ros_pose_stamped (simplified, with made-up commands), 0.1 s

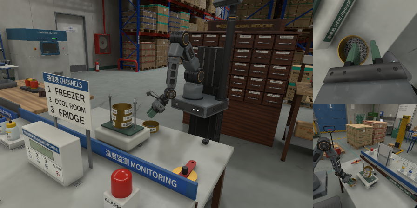R 430 -57 89, 55 -37 -75, -56 -83 0, 30. Base. Camera 1232 817 546, -67 -68 -31, -72 69 3
pose: {position: {x: 0.4298, y: -0.0569, z: 0.0890}, orientation: {x: 0.894, y: -0.271, z: 0.341, w: 0.105}}
gripper: {position: 0.0300}
base: {forward: 0.0000, left: 0.0000, turn_left: 0.000}

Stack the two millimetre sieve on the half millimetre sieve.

pose: {position: {x: 0.4326, y: -0.0591, z: 0.0679}, orientation: {x: 0.894, y: -0.270, z: 0.342, w: 0.105}}
base: {forward: 0.0000, left: 0.0000, turn_left: 0.001}
